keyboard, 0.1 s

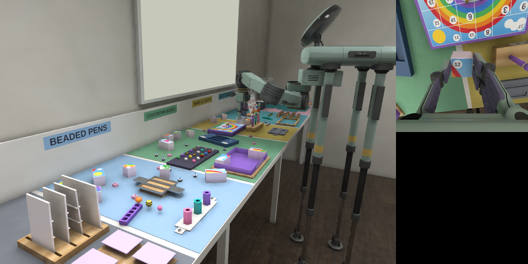R 276 336 1655, 0 100 1, 62 0 78, 38. Base. Camera 460, 0 26 97, 100 -1 0

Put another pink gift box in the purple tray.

> s24 x3
